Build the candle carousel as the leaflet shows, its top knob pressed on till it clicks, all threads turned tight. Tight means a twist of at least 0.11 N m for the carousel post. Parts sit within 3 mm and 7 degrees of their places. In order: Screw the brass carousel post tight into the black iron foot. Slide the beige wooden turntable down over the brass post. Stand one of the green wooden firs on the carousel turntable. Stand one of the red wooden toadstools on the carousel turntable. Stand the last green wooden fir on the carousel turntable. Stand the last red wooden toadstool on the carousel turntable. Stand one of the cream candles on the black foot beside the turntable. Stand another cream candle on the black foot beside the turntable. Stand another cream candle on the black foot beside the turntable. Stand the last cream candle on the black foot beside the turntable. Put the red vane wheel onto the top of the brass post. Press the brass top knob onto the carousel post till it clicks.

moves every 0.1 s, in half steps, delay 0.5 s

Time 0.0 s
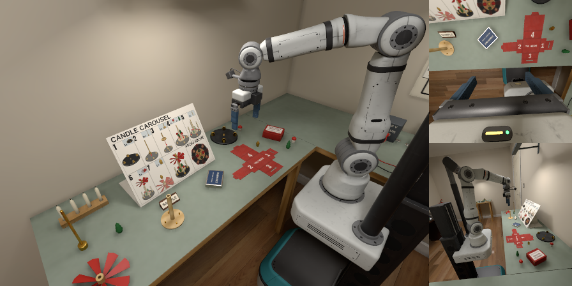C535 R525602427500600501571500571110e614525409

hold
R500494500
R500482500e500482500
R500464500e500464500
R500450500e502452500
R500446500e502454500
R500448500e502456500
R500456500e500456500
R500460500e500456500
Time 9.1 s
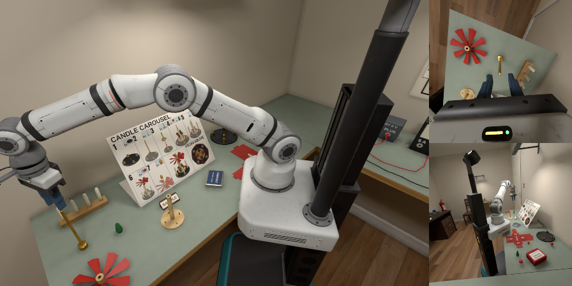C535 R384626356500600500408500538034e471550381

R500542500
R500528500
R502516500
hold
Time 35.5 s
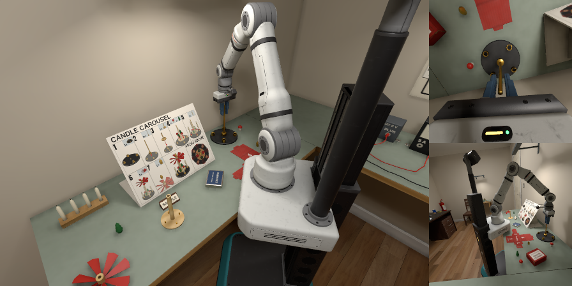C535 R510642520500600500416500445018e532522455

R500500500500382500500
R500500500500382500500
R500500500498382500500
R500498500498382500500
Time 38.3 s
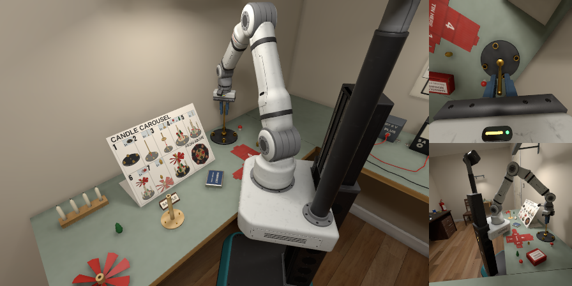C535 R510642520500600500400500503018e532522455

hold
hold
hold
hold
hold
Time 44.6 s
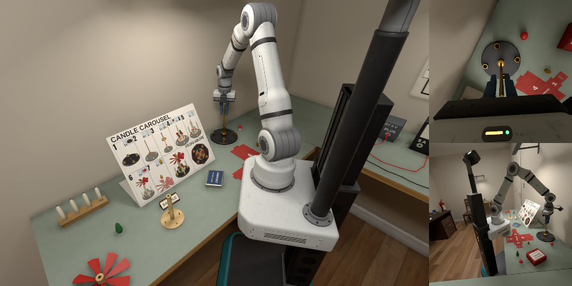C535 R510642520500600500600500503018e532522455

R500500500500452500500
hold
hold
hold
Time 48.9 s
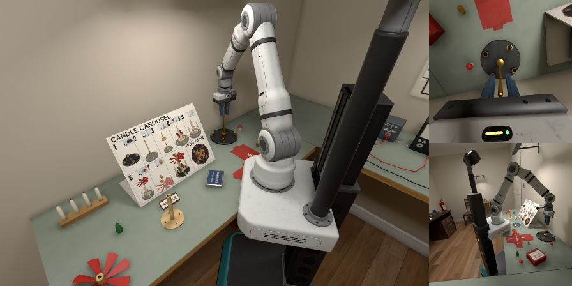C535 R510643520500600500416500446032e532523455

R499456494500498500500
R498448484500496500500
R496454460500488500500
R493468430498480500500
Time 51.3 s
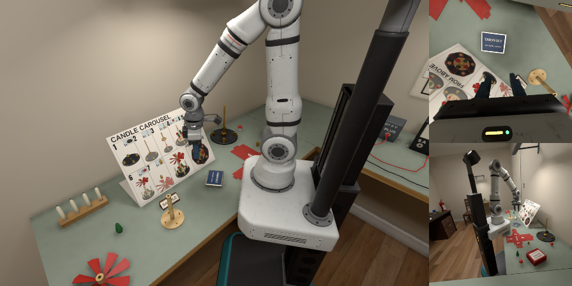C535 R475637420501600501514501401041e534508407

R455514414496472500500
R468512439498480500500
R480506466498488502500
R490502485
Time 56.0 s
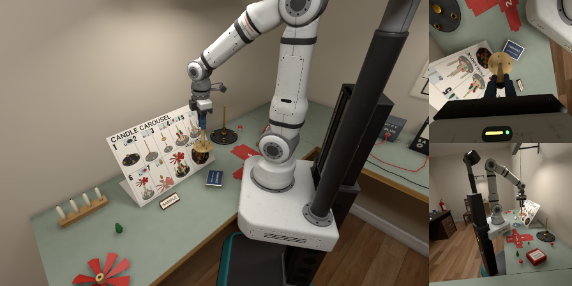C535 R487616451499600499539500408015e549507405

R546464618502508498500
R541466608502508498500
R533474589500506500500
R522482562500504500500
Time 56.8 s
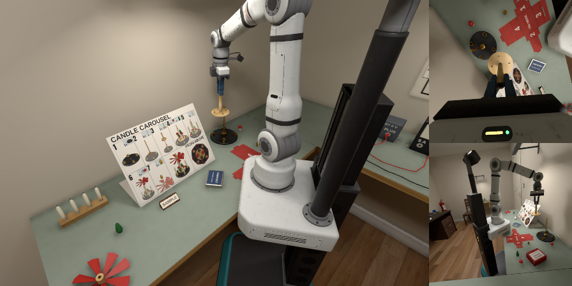C535 R506600498500600500527500404015e542509422

R500500516
R502502536
R506504560
R507506568502502498500
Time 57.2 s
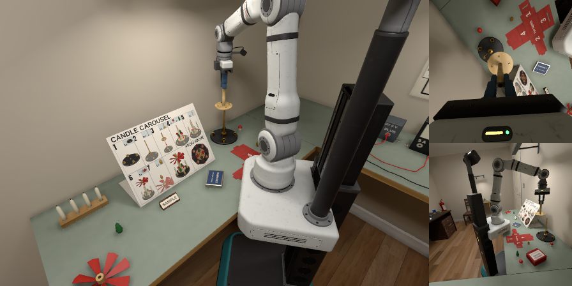C535 R508599505500600500526500403015e542509424

R506512556
R504522536
R504524518
R501522506
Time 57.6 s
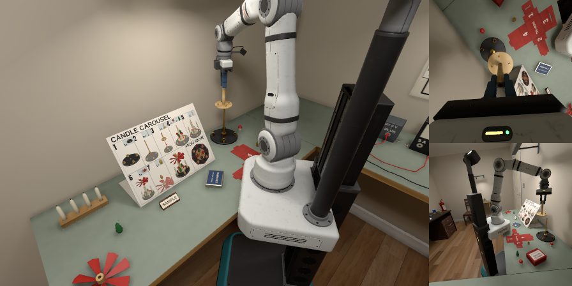C535 R509599511500600500526500403015e540511430

R500520500
R500518498
R500512500
hold
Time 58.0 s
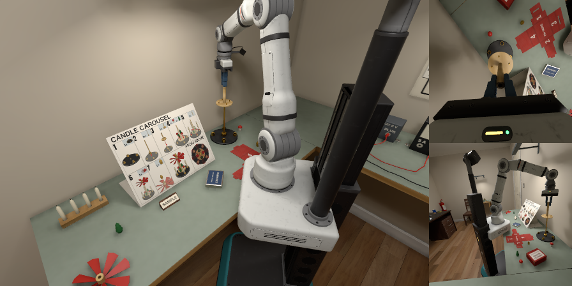C535 R510603520501600500525500403015e538513437

hold
R500498500
hold
hold
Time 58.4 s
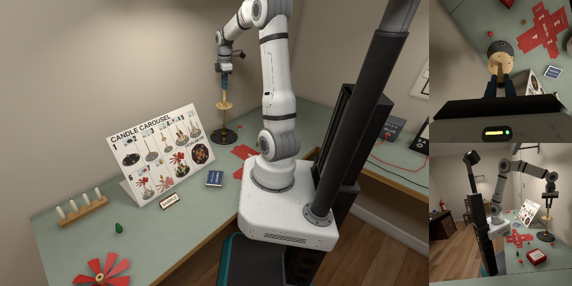C535 R510606520501600501525500403015e538514438

R500516500
R500536500
R500564500
R500582502
R500596500
R500598502
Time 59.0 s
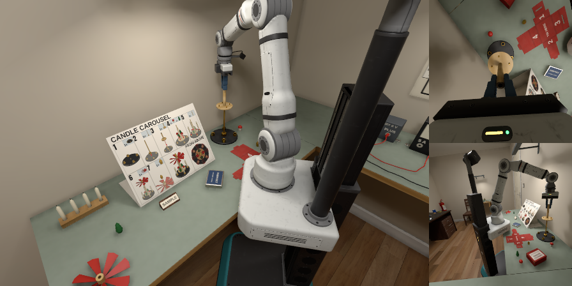C535 R510607520501600501525500403015e538514439

R500598500
R500594502
R500580500
R500560502
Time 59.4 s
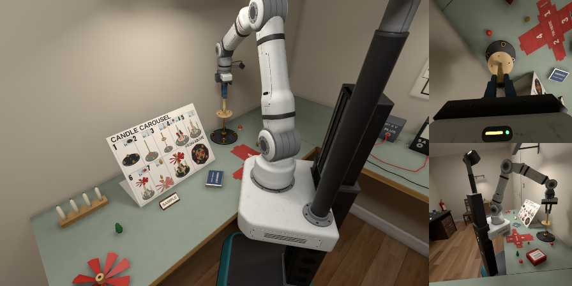C535 R510623520501600500525500403015e535517445

R500542500
R500528500
R500514500
hold
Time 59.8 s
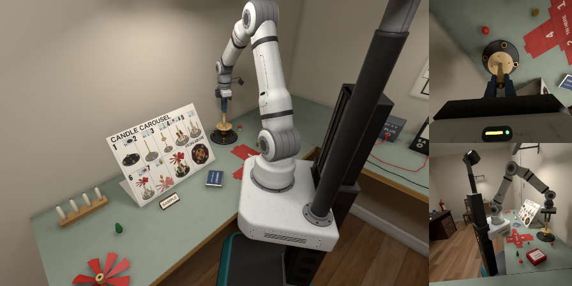C535 R510642520501600500525500403015e532522454

hold
R500502502500500500523
hold
hold
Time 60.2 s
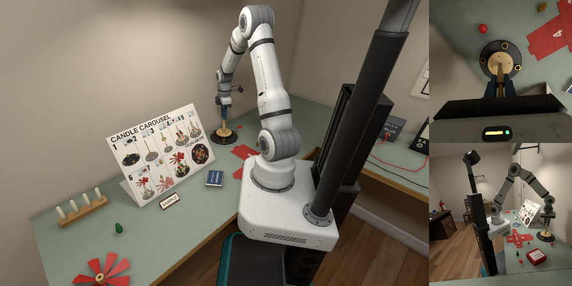C535 R510648520501600501525500403015e531524457

R500502500
hold
hold
R500490500
R500474500
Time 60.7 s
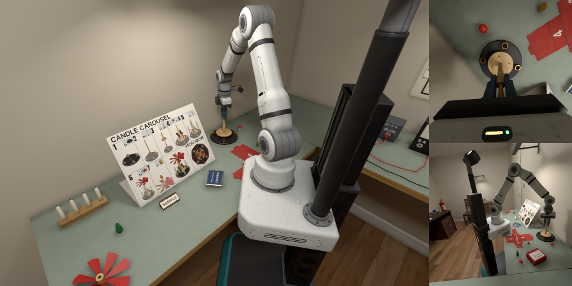C535 R510648520501600500525500403026e531524458

R502454500
R506440497
R521448494500504498500
R541472488501510494500
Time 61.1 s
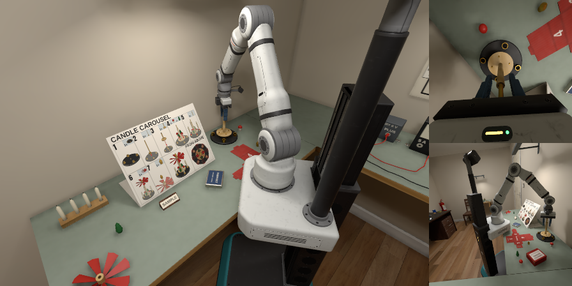C535 R510648520501600500525500403038e531524457

R568502479501516490500
R594524472501522488500
R613536466503526486500
R623540463502526484500
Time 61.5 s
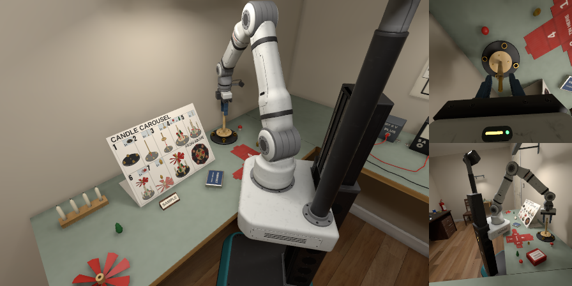C535 R511638519501600501525501403038e534520451

R625540461500528484500
R625542463500528484500
R627542463498528482500
R627542461498528482500
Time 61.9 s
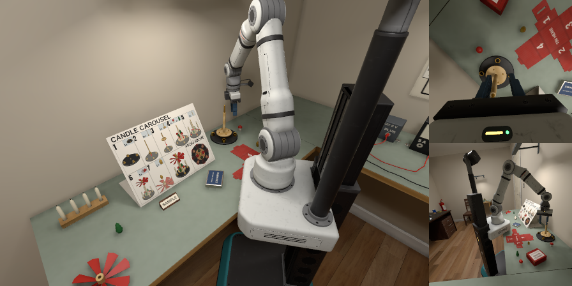C535 R529641514509600501511500401038e539518449

R626540459498528482500
R626540459496528482500
R619538462496526484500
R609536465497524486500
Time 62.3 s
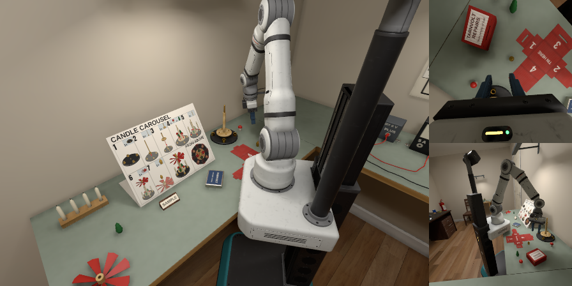C535 R554649506520598498491500400038e546518451

R587528471497520488500
R562520480497514490500
R535512490497508492500
R516504496
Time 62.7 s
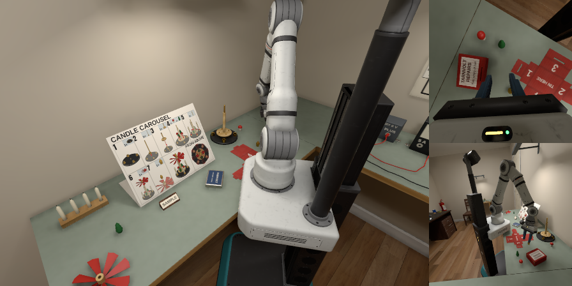C535 R579657498529595491472500404038e556522456

hold
hold
hold
R500518498
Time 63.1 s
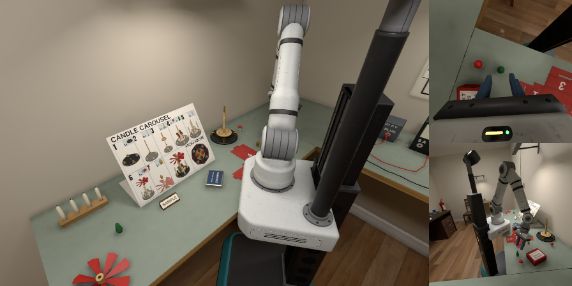C535 R593662493534593486462500408038e563525460

R502538496
R507558493
R510564495
R510556495
R508540497
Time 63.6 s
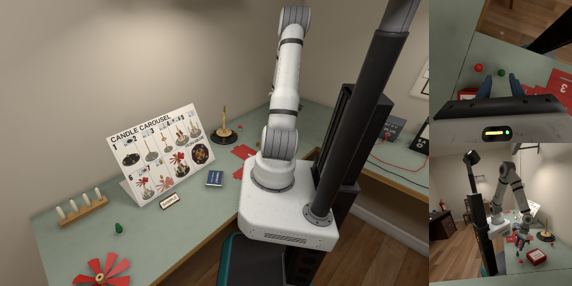C535 R593662493535593486462500408038e563526461

R504520498
hold
R500500500
hold
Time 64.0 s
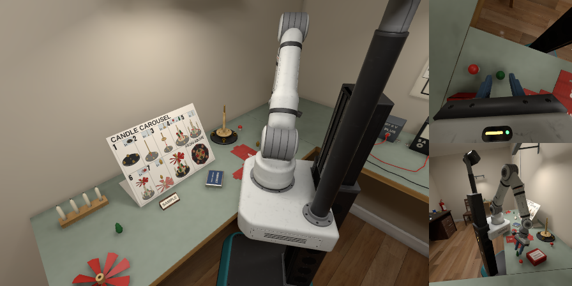C535 R594674492534593485462500408038e566533470

R500500500500500500462
hold
hold
hold
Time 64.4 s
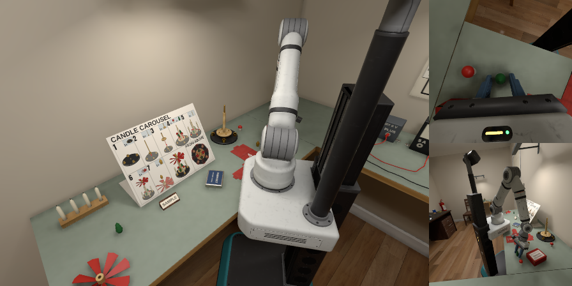C535 R595677492534593486462500408038e567535472

hold
hold
R500496500
R500480500
R494462501
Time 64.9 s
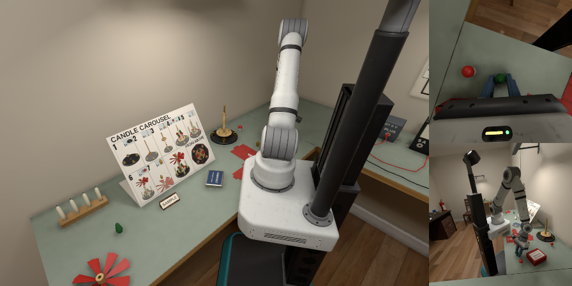C535 R595677492534593486462500408023e567535472

R474448503500496500500
R451440509500492500500
R423430516500486500500
R401422518500482500500
R386424522500478502500
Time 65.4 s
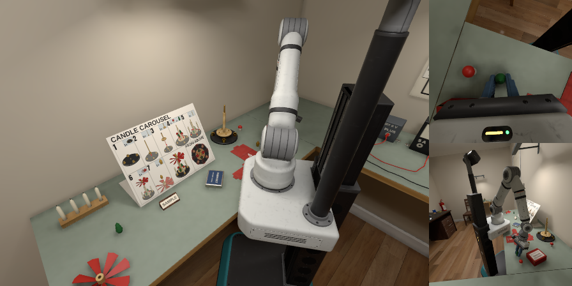C535 R595675492534593486462500408022e566532469

R380430524500476502500
R374440527498472502500
R370448527498470500500
R366462526500468500500
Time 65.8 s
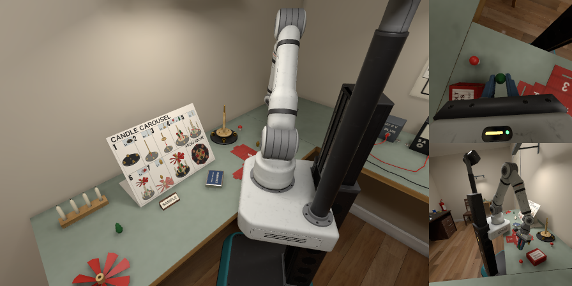C535 R584662494536593489469500405022e555523459

R362472528500470502500
R360482526500474502500
R360490524500478500500
R360500522500482500500
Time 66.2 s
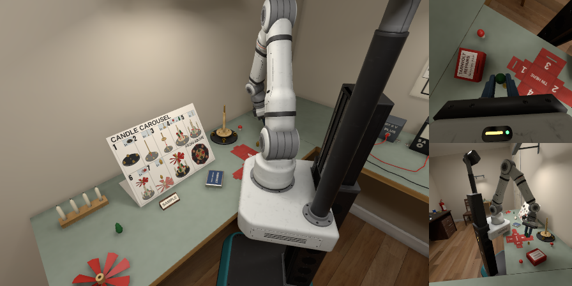C535 R559648499537593495486500401022e543518449

R364510524500484502500
R384530530500482502500
R413554535500478502500
R454578541500472500500
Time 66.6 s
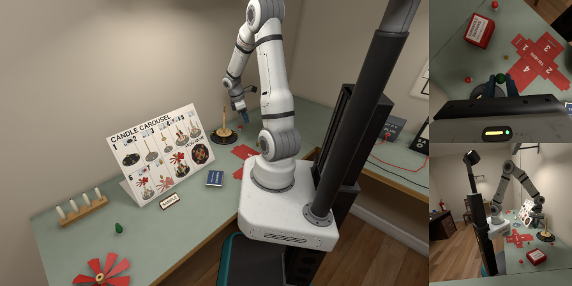C535 R532643504537593503506500400022e531519447

R484588544500470500500
R504574536500476502500
R510552523500484502500
R509526511
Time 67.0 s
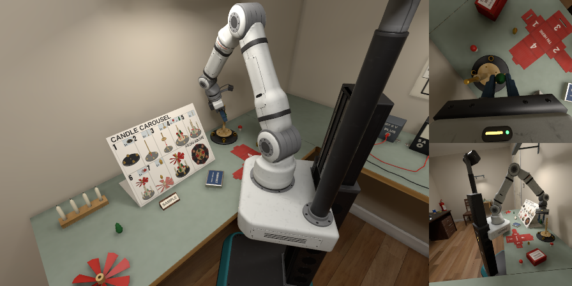C535 R506646510537593507519500402022e518526453

R504508504502496500500
hold
hold
R498508498
